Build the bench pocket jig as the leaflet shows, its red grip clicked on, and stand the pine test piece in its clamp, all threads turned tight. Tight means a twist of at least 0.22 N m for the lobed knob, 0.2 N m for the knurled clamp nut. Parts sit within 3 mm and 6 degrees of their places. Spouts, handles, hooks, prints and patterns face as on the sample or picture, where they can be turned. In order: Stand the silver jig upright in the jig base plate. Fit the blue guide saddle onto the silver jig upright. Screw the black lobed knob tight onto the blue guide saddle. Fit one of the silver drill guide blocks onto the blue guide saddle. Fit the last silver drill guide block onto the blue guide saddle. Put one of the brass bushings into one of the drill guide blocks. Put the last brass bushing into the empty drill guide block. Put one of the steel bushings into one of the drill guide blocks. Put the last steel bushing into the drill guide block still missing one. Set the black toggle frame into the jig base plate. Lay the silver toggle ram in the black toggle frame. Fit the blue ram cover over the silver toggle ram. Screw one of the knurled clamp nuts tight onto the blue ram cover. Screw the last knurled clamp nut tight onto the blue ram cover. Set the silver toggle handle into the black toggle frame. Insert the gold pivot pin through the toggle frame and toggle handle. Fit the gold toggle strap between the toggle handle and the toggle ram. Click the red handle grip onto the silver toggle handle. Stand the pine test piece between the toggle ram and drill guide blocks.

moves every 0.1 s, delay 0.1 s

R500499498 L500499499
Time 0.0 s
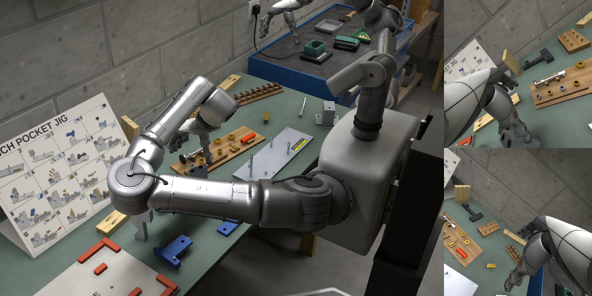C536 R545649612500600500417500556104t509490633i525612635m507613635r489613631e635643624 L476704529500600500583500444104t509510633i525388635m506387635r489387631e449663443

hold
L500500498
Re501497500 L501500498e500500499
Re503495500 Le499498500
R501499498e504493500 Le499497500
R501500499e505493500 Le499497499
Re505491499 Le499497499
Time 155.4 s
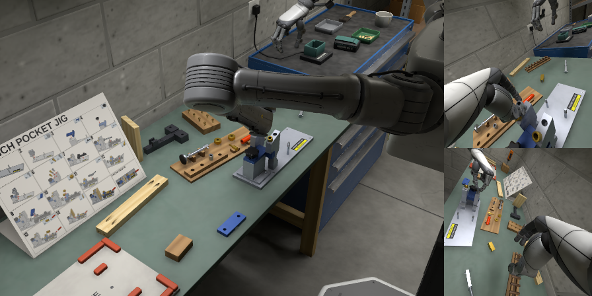C536 R558669640500600501407500463052t513517634i525585636m507585635r489544571e668607644 L526694556517596524540515409003t516463634i517437635m507451567r489453560e493605452

L501501499t504485496i502514495
Lt505483494i503517493
Lt505480493i504520492
Lt505476491i504523490
L501503500t505474489i504526488
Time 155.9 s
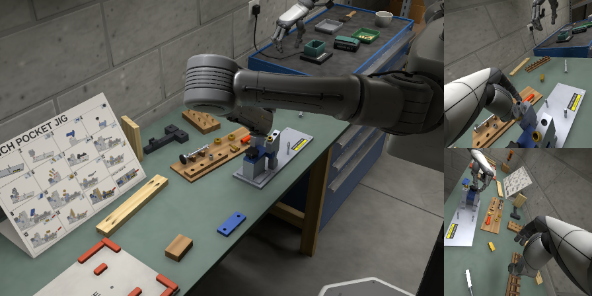C536 R558669640500600501407500463052t513517634i525585636m507585635r489544571e667607644 L526694556517596524540516410002t516463634i519437635m507451567r489453560e493606452

L502505500
L502505500t501485494i499515493
L501504500t500487495i500513494e500504505
L501505500t499505503i498494503m499502513r500503511e499501505
L501505500t499501502i499496503e500503506
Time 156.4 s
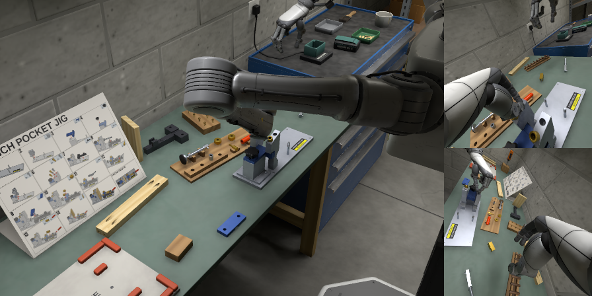C536 R558669640500600501407500463052t513517634i525585636m507585635r489544571e668607644 L527696556517596524540515409000t518456632i518445633m507452568r489454561e493608454

L501506500i499497503e499506503
L501506499t501496501i500502501e499506502
L501507499i500497500e499505503
L501507499499500500500t501492497i501507497m500500499r500500499e500507504
L500499499500500500500t502482492i503517492m501500497r500500497
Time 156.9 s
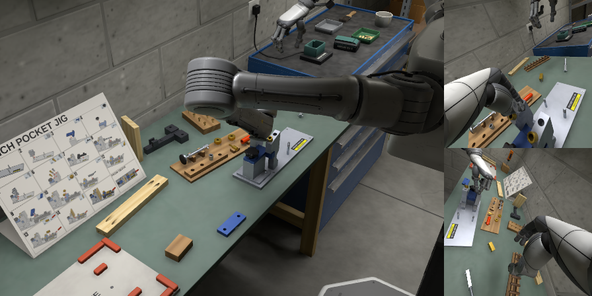C536 R558669640500600501407500463052t513517634i525585636m507585635r489544571e667607644 L528697557517595525539516410000t517457635i518444635m506453580r489456571e493609455

Lt503474487i505526487m501500496r500500497
Lt503476488i505525487m500500496r500500497
Lt505476488m500500497r500500497
Lt505477488i505524487m500500497r500500497
Lm500500497r500500497
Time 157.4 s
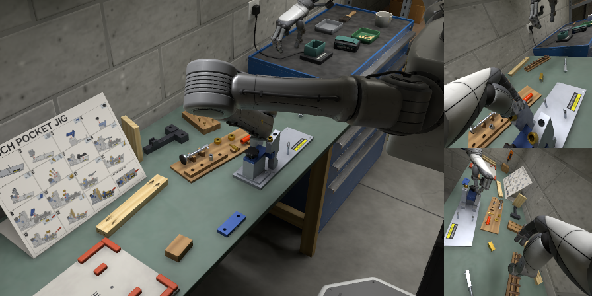C536 R558669640500600501407500463052t513517634i525585636m507585635r489544571e667607644 L527697557517595525539516410000t518455633i518445635m507453575r489456566e493609454

Lm500500497r500499497
Lt505476489m500500497r500499497
L500498498t505477490i505523489
L499493496t502488495i502511495m500500502r500501502e500491498
L497486495500501500500t498505500i499494500m500499505r500501506
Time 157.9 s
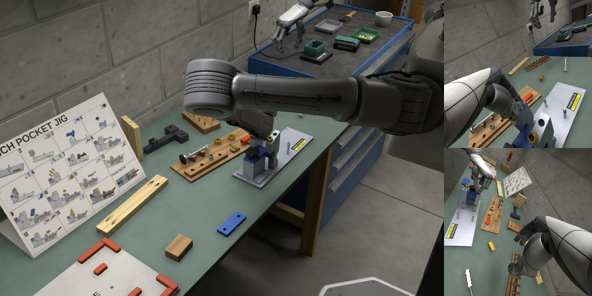C536 R558669640500600501407500463052t513517634i525585636m507585635r489544571e668607644 L527697557517595525540516410000t518455633i518445635m507453571r489455562e493609454

L494481494499504502500t497514501i498484501m500500504r500502507
L491480494498507504500t498514501i498484501m500500502r500500506
L488482495498511506500m500500502
L485484496497515507500m500500502
L484485496496516507500m500500502
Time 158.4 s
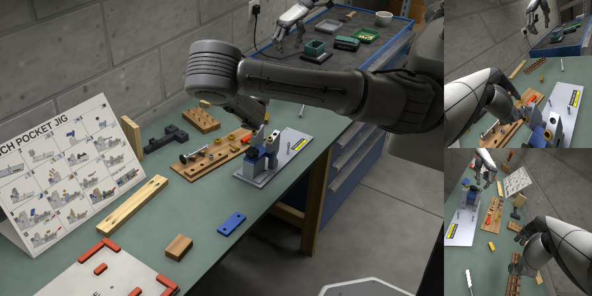C536 R558669640500600501407500463052t513517634i525585636m507585635r489544571e668607644 L523688555514597520527516405013t515470634i516429635m507453576r489457571e494598451

L484485497496516506500m500500502
L484485497496516506500m500500502
L484485497496516506500m500500502
L485484496495516506500
L485485496495516506500
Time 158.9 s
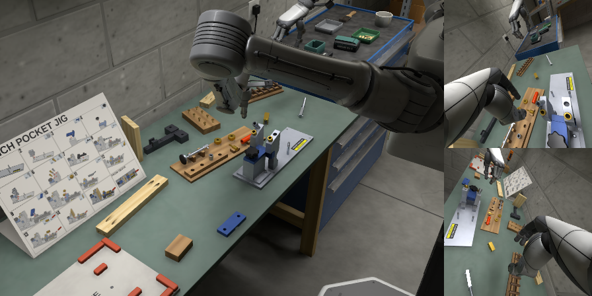C536 R558669640500600501407500463052t513517634i525585636m507585635r489544571e668607644 L514681553507599510496510401014t515471634i516428635m507453579r489456571e498585452

L485485497495516505500
L486487497495515504500
L489489497496512503500
L492492497497509502500
Le500500505
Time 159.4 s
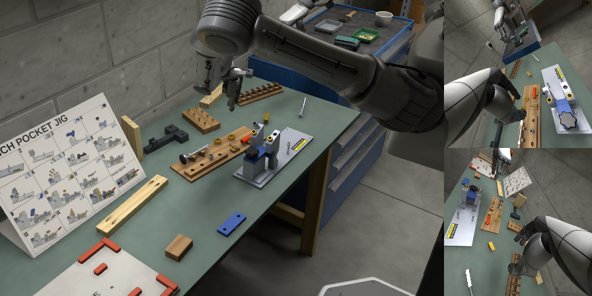C536 R558669640500600501407500463052t513517634i525585636m507585635r489544571e668607644 L506675552501600501470501405014t515471634i516428635m507453580r489456571e502575456

L499498498499501501500
hold
hold
L504501499502496497500
L507502499504491494500
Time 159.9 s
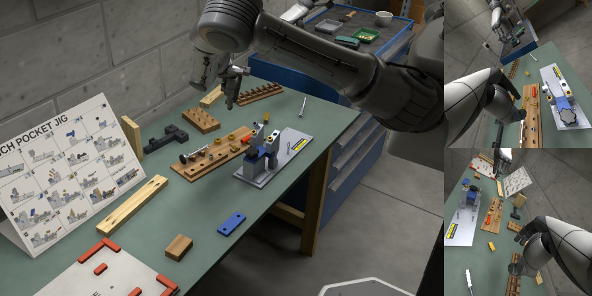C536 R558669640500600501407500463052t513517634i525585636m507585635r489544571e668607644 L506674552500600500468500405014t515471634i516428635m507453580r489456571e502574457

L512504499506485490500
L516506500508479486500
L519508500509475482500
L519511500508474480500
L517514499506474479500
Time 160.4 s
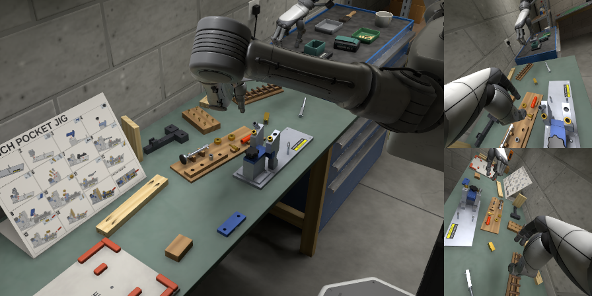C536 R558669640500600501407500463052t513517634i525585636m507585635r489544571e668607644 L514677553521597515504515401014t515471634i516428635m507453580r489456571e498586447

L515517499505475478500
L513519499504477478500
L510519499503480480500
L508515499502486485500
L506509500501491490500e499521497
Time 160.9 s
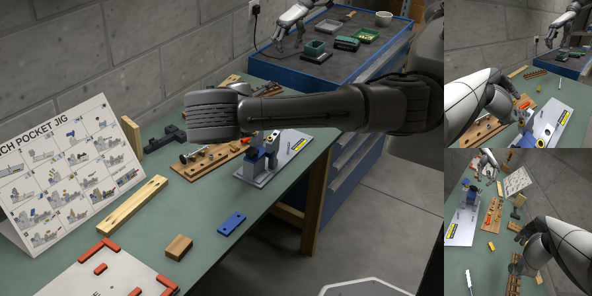C536 R558669640500600501407500463052t513517634i525585636m507585635r489544571e668607644 L521685554544584533545511411014t515471634i516428635m507453580r489456571e494613435

L503504500500495494500e499508501
hold
hold
hold
L501506499500500501500
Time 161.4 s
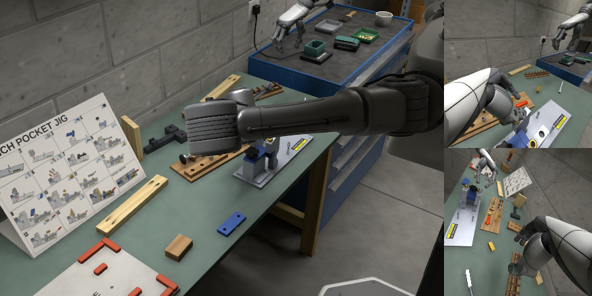C536 R558669640500600501407500463052t513517634i525585636m507585635r489544571e667607644 L523687554549579537554507416014t515471634i516428635m507453580r489456571e494619433

L501514499500500502500
L501518499
L501516499
L501510499
hold
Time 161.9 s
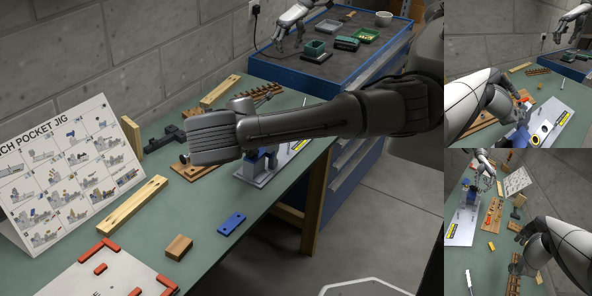C536 R558669640500600501407500463052t513517634i525585636m507585635r489544571e667607644 L523695554548580537553507416014t515471634i516428635m507453580r489456571e494625434

hold
hold
Lt500497500i500503500
Lt500496500i500505500
hold
Lt501497500i501505500
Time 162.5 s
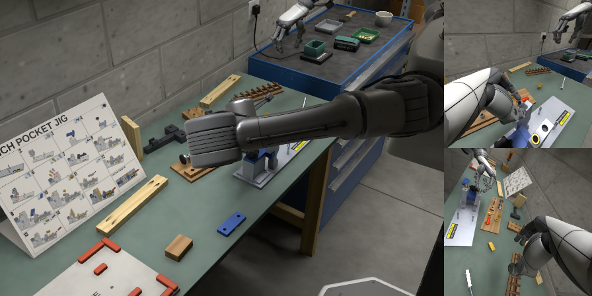C536 R558669640500600501407500463052t513517634i525585636m507585635r489544571e667607644 L523695554547580537553507416009t516468634i516431635m507453580r489456571e494626434

Lt501497500i501505500
Lt500497500i500505500
Lt501497501i499500500
Lt500496499i501506498
Lt501486495i503516494m500500498r500500498
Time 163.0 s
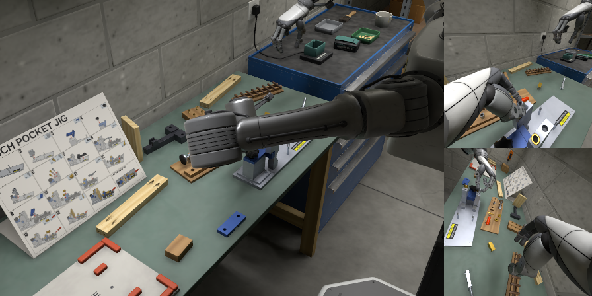C536 R558669640500600501407500463052t513517634i525585636m507585635r489544571e667607644 L523695554547580537553507416005t516465635i517435636m507453580r489456571e494626434

Lt502476490i505526489m500500496r500500497
L501497499t503473489i505527488r500500497
L501494499t503473489m500500497r500500497
L500492499t502477491i504523490m500500497r500500497
L500491499t501485495i503515495m500500497r500500497
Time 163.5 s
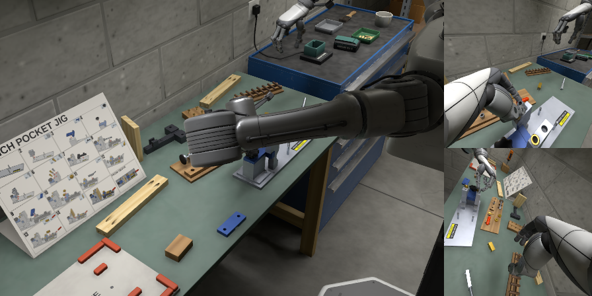C536 R558669640500600501407500463052t513517634i525585636m507585635r489544571e667607644 L523694555547580537554507416002t516463634i517437635m507453575r489456567e494626434

L501493499t500488496i500513495m500500497r500500497
Lt501485495i498517493m500500497r500499497
L500497499t502482494i502520492m500500497r500499497
Lt502478492i503522491m500500497
Lt503476491i504524490m500499497r500499498
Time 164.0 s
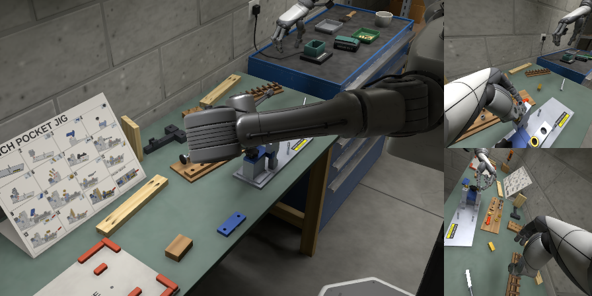C536 R558669640500600501407500463052t513517634i525585636m507585635r489544571e668607644 L523692555547580537553507416003t516464634i518438635m507453570r489455562e494624434

Lt503473489i505526488
Lt503473489r500498499
L501499499500500501500t503473489
L502497499499500504500t503473489
L503495500497501509500t503474489
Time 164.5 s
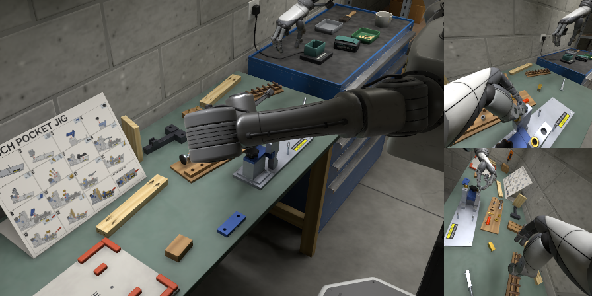C536 R558669640500600501407500463052t513517634i525585636m507585635r489544571e667607644 L523692555547580537553508416003t516463634i518438635m507452568r489453560e494623434

L505493500495501514500t503474489
L505493501494501516500t503474490e497469524
L505494500495501514500t503474490
L504498501496501511500t503474490
L504503501496501509500t503474489
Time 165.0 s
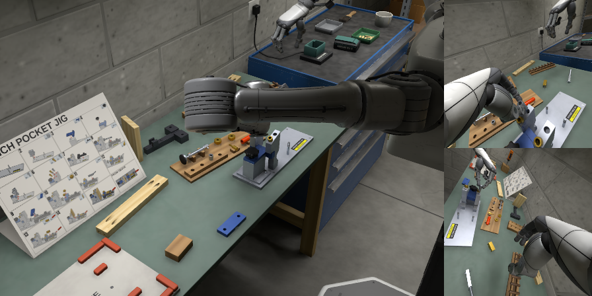C536 R558669640500600501407500463052t513517634i525585636m507585635r489544571e667607644 L524690555529591530550513414003t516463634i518438635m507452568r489453560e493612442

L504504501497501507500t503474489
Lt503474489
Lt503474489
Lt503474490
Lt503474490
L501500498501500501500t503474490
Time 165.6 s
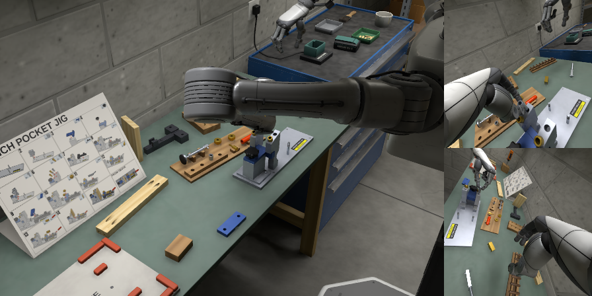C536 R558669640500600501407500463052t513517634i525585636m507585635r489544571e667607644 L525691556520594526548514413002t516463634i518438635m507452568r489453560e493610447

L502501497502499504500t503474489
L503502496503499504500t503473489
L503504498t503473489
L502505500501500501500t503474489
L501506500t504474489
